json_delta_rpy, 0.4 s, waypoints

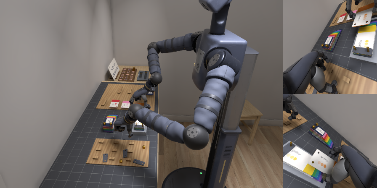R 441 -74 105, -1 0 -100, 100 -5 -1, 55, tips 15 11 125, 24 81 125, 6 82 125, -10 41 60, -21 40 54. L 507 172 82, 0 1 -100, -75 67 1, 41, tips 15 -8 117, 15 -85 118, 6 -43 74, -10 -40 66, -22 -39 59. Base. Camera 390 1066 802, 3 -88 -47, -100 -3 0

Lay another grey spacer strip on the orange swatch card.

{"right": {"position": {"x": -7.0, "y": 72.9, "z": -3.4}, "rotation": {"roll": 0.6, "pitch": -0.3, "yaw": 0.1}, "grip": 0.42, "thumb": {"thumb_x": -0.4, "thumb_y": 5.2, "thumb_z": -0.2}, "index": {"index_x": -0.3, "index_y": -2.2, "index_z": -0.1}, "middle": {"middle_x": 0.0, "middle_y": -2.3, "middle_z": -0.3}, "ring": {"ring_x": -0.1, "ring_y": 0.2, "ring_z": 0.0}, "little": {"little_x": 0.4, "little_y": 0.0, "little_z": -0.2}}, "left": {"position": {"x": 52.1, "y": 65.7, "z": -2.5}, "rotation": {"roll": -0.3, "pitch": 0.1, "yaw": -27.9}, "thumb": {"thumb_x": 0.3, "thumb_y": 0.6, "thumb_z": -0.4}, "middle": {"middle_x": 0.0, "middle_y": 0.0, "middle_z": 0.1}, "ring": {"ring_x": 0.0, "ring_y": 0.0, "ring_z": 0.1}, "little": {"little_x": 0.2, "little_y": 0.0, "little_z": 0.1}}}
